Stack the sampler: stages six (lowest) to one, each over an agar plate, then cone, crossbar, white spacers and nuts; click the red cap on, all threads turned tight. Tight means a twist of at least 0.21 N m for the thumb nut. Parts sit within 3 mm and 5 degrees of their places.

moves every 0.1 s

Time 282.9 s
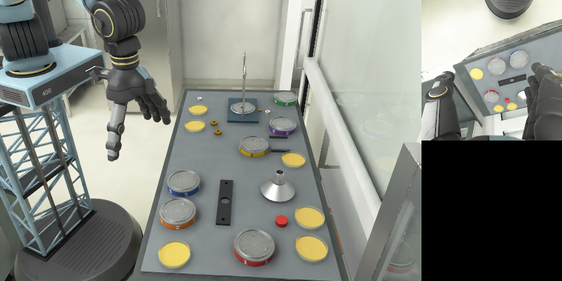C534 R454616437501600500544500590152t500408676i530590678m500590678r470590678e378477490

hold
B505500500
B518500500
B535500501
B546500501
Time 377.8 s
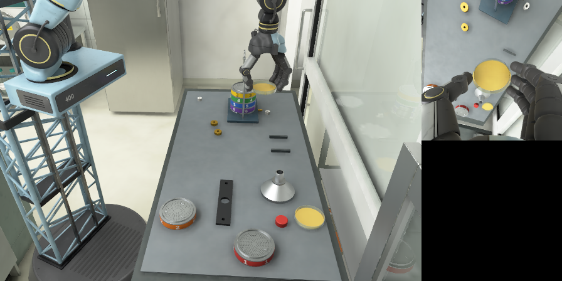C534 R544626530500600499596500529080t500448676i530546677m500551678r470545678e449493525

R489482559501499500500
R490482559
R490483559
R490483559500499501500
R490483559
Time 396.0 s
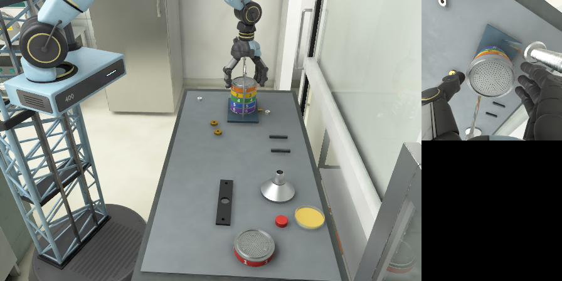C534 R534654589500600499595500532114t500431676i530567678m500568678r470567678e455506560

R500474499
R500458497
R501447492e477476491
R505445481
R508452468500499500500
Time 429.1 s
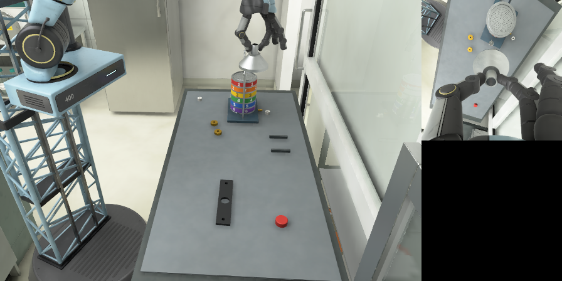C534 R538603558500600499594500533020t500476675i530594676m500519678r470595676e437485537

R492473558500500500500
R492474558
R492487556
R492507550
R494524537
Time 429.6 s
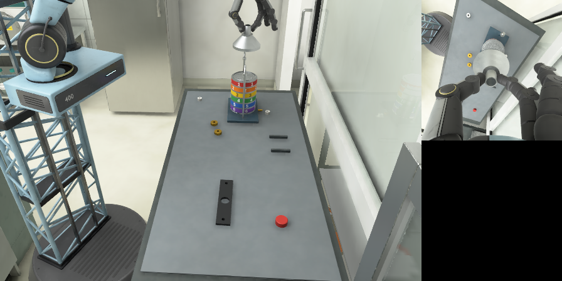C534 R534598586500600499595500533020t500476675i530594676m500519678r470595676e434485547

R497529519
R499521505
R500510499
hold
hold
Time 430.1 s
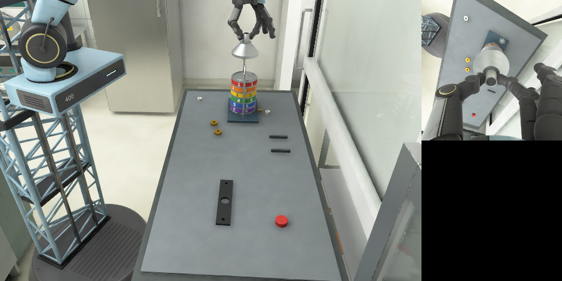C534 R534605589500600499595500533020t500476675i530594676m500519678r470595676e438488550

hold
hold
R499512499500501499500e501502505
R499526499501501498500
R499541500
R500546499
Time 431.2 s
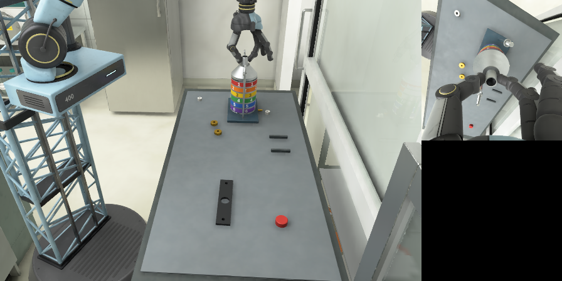C534 R534629589502600500595498532020t500476675i530594676m500519678r470595676e445494553

hold
hold
hold
R500500499t500512496m500482493
Rt500501502i500505498m500493499r500505498
Rt500476508i500514493m500522507r500515492
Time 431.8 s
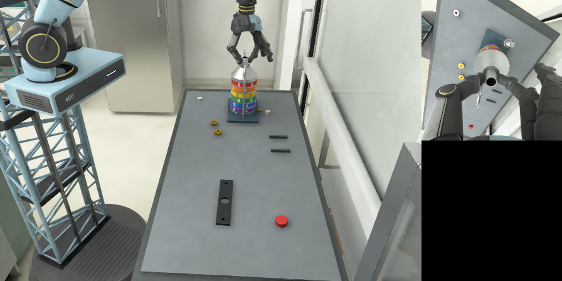C534 R534629589502600500595498532021t500475676i530595676m500520678r470596676e445494553

Rt500448506i500522488m500553505r500523486
Rt500442500i500520487m500558502r500521486
Rt500451493i500514489m500544495r500515489
Rt500474493i500505496m500527493r500509493
Rt500487496m500515495
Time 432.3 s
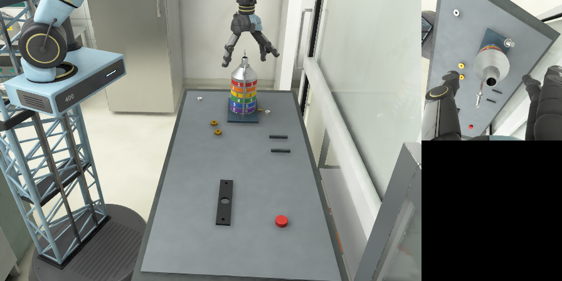C534 R534629589502600500595498532145t500414678i530617664m500582681r470623659e445494553

Rt500494498
R500498500t500498498i500506494m500500499
R499486497t500503499m500494500
R498476491500502500500t500507499m500491500
R495478472500504500500t500509500i500504496m500490500
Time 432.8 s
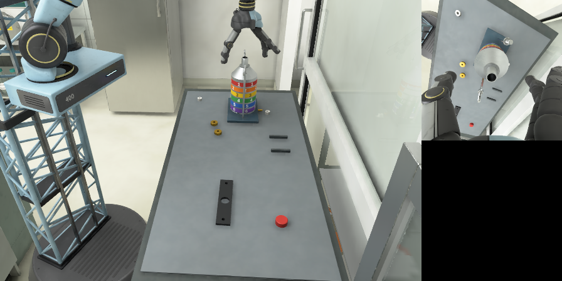C534 R534625588502600500595498531147t500413676i530620661m500583678r470623659e443492552

R492491453500505500500t500510500m500490500
R491507441500505501500t500509500m500490500
R490517438500505501500t500508500m500490500
R489522439500505501500t500506500m500489500
R489522439499505500500t500506500m500489500
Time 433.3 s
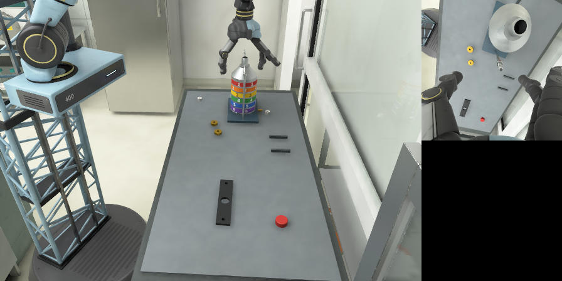C534 R529628560501600500597499522118t500426677i530620661m500567678r470623659e440487540

R489522439499504500500t500507500m500489500
R489523439500504500500t500508499m500489500
R489523439500505501500t500508499m500489500
R489523439500506501500t500508499m500488498e508504480
R490522440499505500500t500509500m500488494e508506479
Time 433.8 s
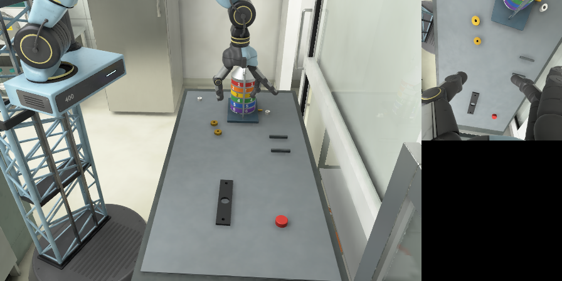C534 R524640528501600500599499514091t500436676i530620661m500550678r470623659e443488528

R489523440499505500500t500509500m500489489e509507476
R489523439500505500500t500510500m500490485
R489522439500505500500t500510500m500496493
R490522440500505500500t500509497m500496493
R490522440499505500500t500510492
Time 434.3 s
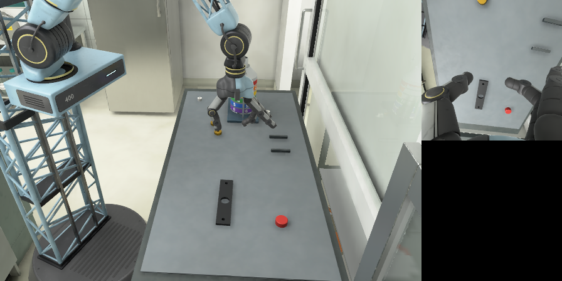C534 R518652497501600500600499505063t500449675i530620661m500536664r470623659e447493513

R490523439499505500500t500511487
R489523439500505500500t500511485
R489523440500505500500t500507496i500505496m500497499
R489523440500505500500t500498502m500500499
R491526443499505500500t500498499m500501500
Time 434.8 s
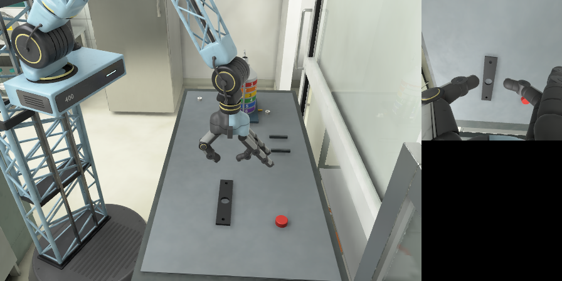C534 R513664465500600500600500496047t500463663i530621660m500533660r470623659e452501494

R491529450499504500500t500501497i500503497m500499500
R494530468499503500500t500503499i500500499m500494498r500499500
R497527486500503500500t500499500i500502498m500501500r500502498
R500517498t500500499m500501501
Rt500500497m500504501r500503497
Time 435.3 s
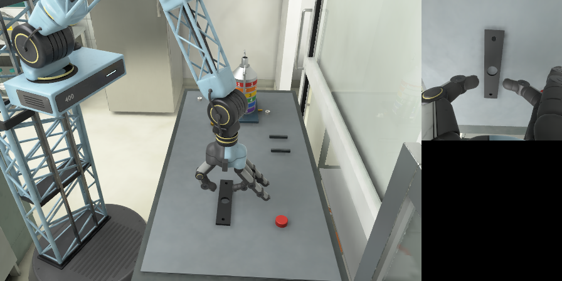C534 R510677450499600500600501490046t500463661i530621661m500532660r470621661e457511482

Rt500501497i500505496r500505496
Ri500505496
Ri500503497
hold
R500504500
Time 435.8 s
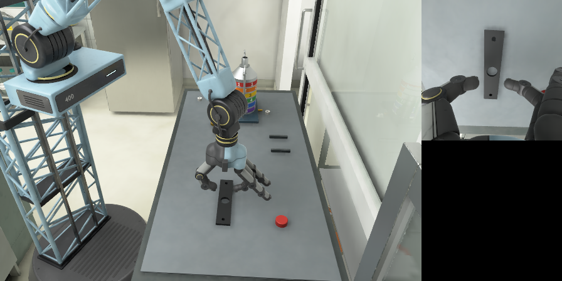C534 R510677451500600500600500490047t500464658i530623659m500534660r470623658e457511483

R500512500i500503497
R500520500
R500523500
R499520500
R500514500
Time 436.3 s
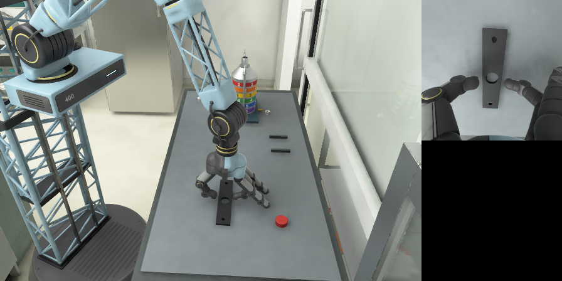C534 R510686451499600500600501490047t500464658i530622659m500534660r470623658e461518480

R500508500
R500503500
hold
hold
Rt500502500i500502498m500497500
Rt500506500m500493500
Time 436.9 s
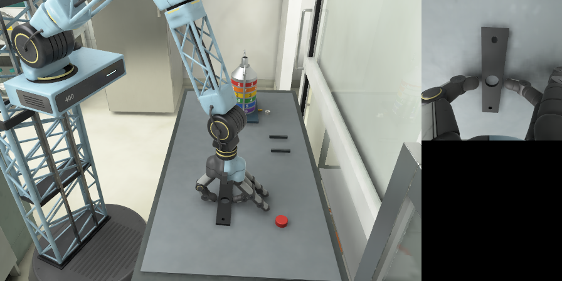C534 R510688451500600500600500490046t500464658i530622659m500534660r470623658e462519480

Rt500509500m500490500
Rt500510500i500503497m500489500
Rt500501500m500499500r500501499
R500500500500499500500t500502499i500502498m500497498r500499500
R500499500t500502498i500499501m500496497r500497502
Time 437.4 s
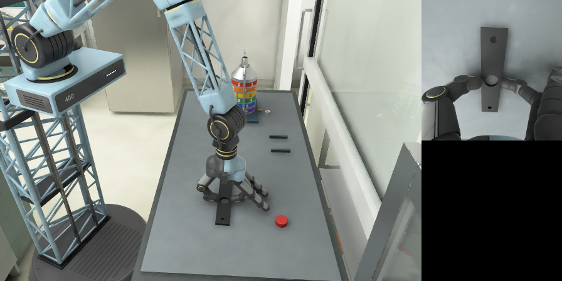C534 R510688451500600500600500491034t500470659i530621660m500527660r470622659e462519480

R500495500t500503498i500498502m500495498r500497503
R500490500t500504498i500498502r500499501
R500487500i500497502m500494498r500499500
R500478501t500505498i500496503m500493498r500497502
R500465503i500496503m500492497r500496503
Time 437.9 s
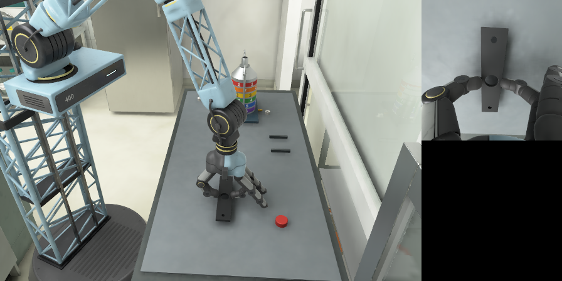C534 R510683451500600500600500491034t500470658i530614666m500527660r470615665e459515481

R501451508t500506498i500498501m500491497r500492505e481467522
R501444516e478463528
R504444527t500507497i500499500m500490496r500492505e476464531
R504449536i500501499m500489496r500492505
R505457544t500507497r500492505
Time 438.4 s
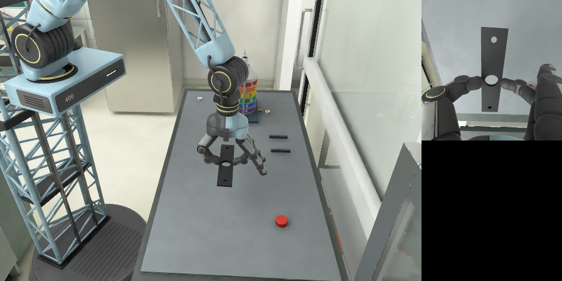C534 R511656461500600499600500491033t500470658i530605672m500527660r470605671e448497495

R506464551
R506471556
R507476559i500504497m500489495r500498501
R506480560500499500500
R507481560
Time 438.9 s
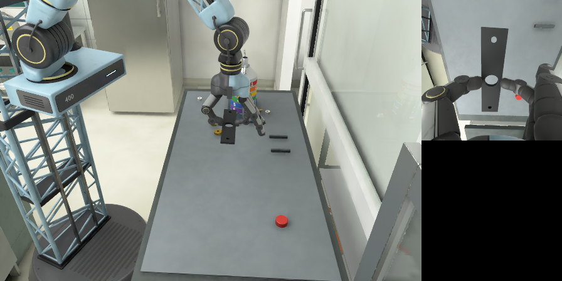C534 R515641490500600499600500491033t500470658i530602674m500527661r470599675e440487513

R507480560
R506480560
R506481560
R506481560
R507480560
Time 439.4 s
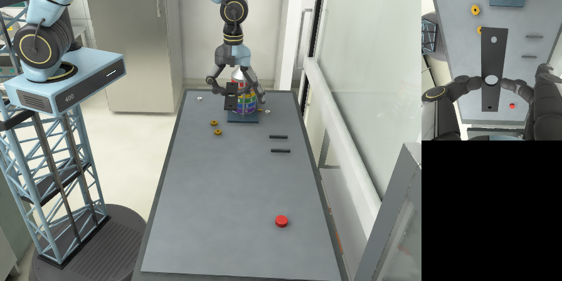C534 R518631521500600499600500492033t500470658i530602674m500527661r470599675e434483527

R507480560
R507481560
R506481560500499501500
R507480560
R507480560
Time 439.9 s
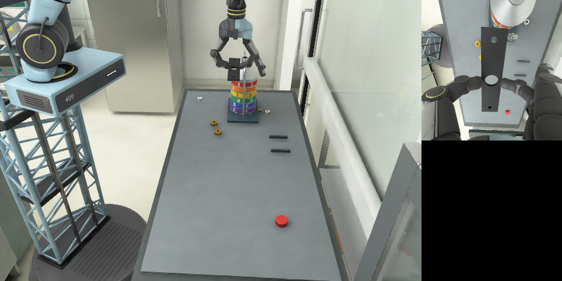C534 R521622549499600499600500493033t500470658i530602674m500527661r470599675e431482539

R506481560
R506481560
R506488558
R506499556e508510526
R505512543
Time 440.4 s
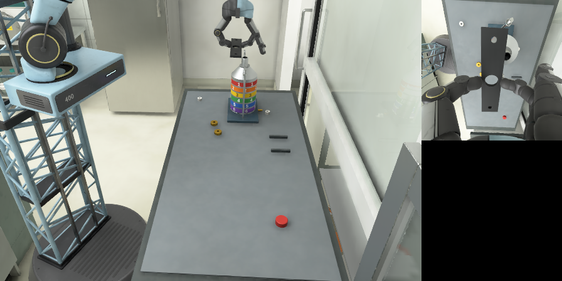C534 R524614580499600499600501493033t500470658i530602674m500527661r470599675e433485550

R502521524
R501520507501499499500
R500511499
hold
hold
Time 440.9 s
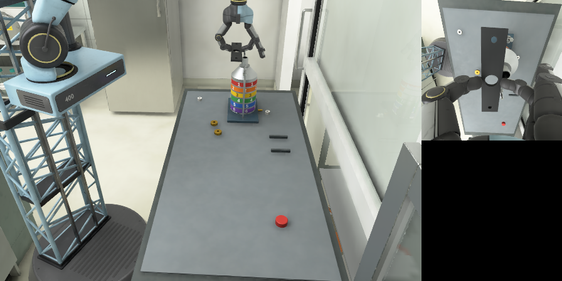C534 R525621590500600499600500494033t500470658i530602674m500527661r470599675e437488554

hold
hold
hold
R500499499
hold
hold
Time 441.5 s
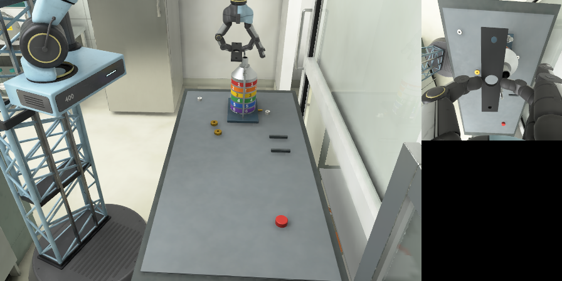C534 R525621589500600500600500494033t500470658i530602674m500527661r470599675e436488554

hold
R508500500499500498500
R517502499499500495500
R520506499500500494500
R517509498500501495500
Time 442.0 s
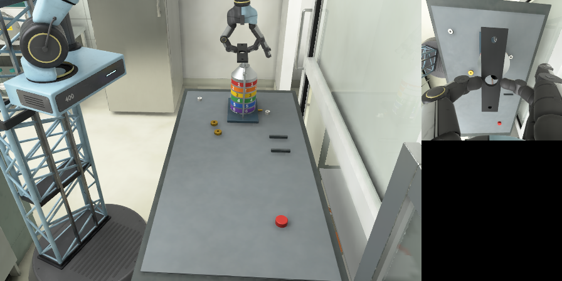C534 R532623589506600499600494494033t500470658i530602674m500527661r470599675e438489555

R510510499
R504511500500500499500
R500511500
R500511499
R500513499
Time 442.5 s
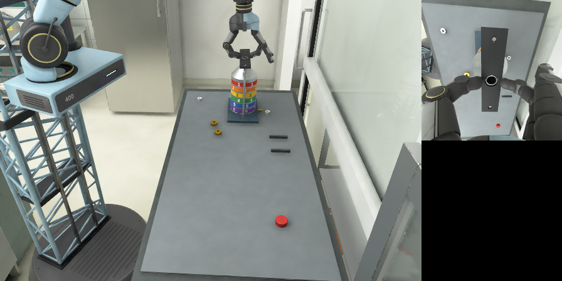C534 R534629589507600499600493493033t500470658i530602674m500527661r470599675e441492557

R500515500
R499514500
R499510500
R499505500
hold
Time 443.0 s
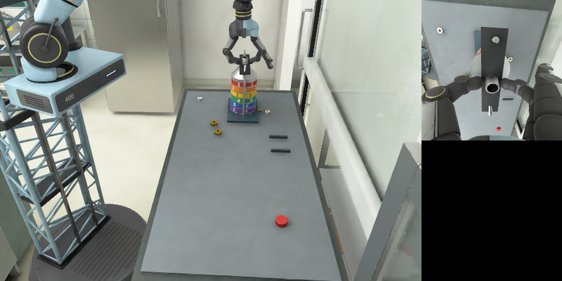C534 R534634589507600499600493493033t500470658i530602674m500527661r470599675e444494558

R500500499
hold
Rt500505498i500505497m500492496r500499500
Rt500502499i500502499m500497499
R500499500t500499500i500501500m500501500r500501500
Ri500499500r500501500
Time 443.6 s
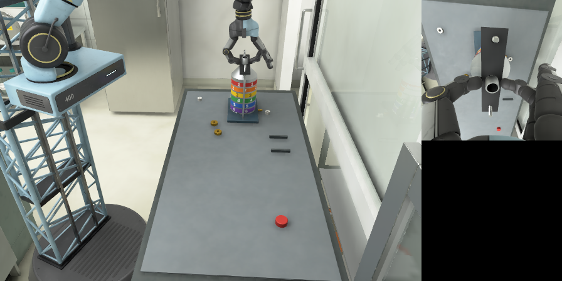C534 R534634589507600499600493493034t500470658i530602674m500527661r470599675e444494558

Rt500498500m500501500
Rt500497500i500506496m500503500r500507496
Rt500494500i500514491m500506500r500514491
Ri500516489m500506500r500515491
Ri500513491r500514490
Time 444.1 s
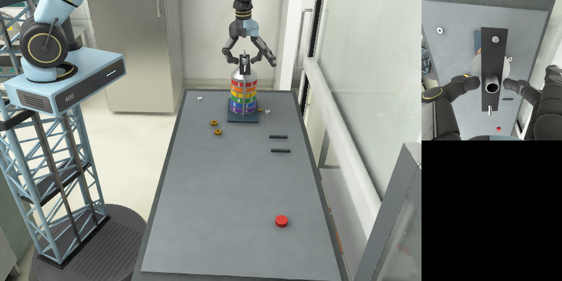C534 R534634589507600499600493493045t500465658i530615665m500533661r470613667e444494558

Ri500509492r500513490
Ri500507494
Rr500506495
R500497500m500500499
R500488500500498500500i500504496
